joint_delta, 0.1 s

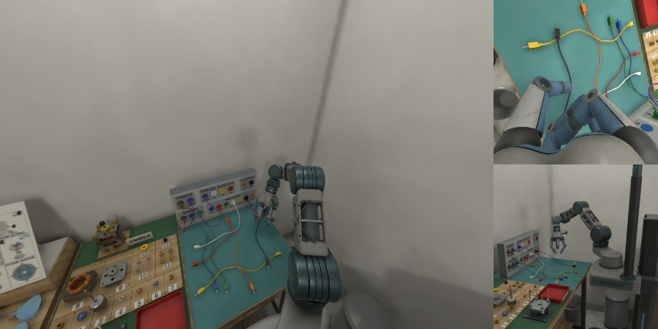R joints 52 -23 43 83 -59 71 -3, 506 -165 99, -24 45 -86, 88 48 1, 21, tips 0 -23 158, -23 0 94, 0 18 157, 17 0 122. Torso joints 587. Base. Camera 23 126 761, 79 -35 -51, -41 -91 0

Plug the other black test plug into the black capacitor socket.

R514452521483490562411501t500500500i499500505m500499500r507500486 B500500500
